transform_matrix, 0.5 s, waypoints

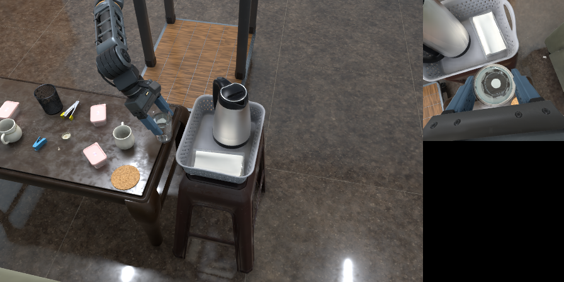R 906 129 691, 8 50 -86, 99 -14 0, 66. Camera 1539 421 1501, -59 -13 -80, -21 98 -1
matrix: 0.122 0.990 0.075 0.906 0.852 -0.143 0.504 0.129 0.510 0.003 -0.860 0.691; gripper: 0.066

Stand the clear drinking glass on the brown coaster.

matrix: 0.566 0.748 0.346 0.953 0.644 -0.663 0.381 0.031 0.514 0.007 -0.858 0.651; gripper: 0.056
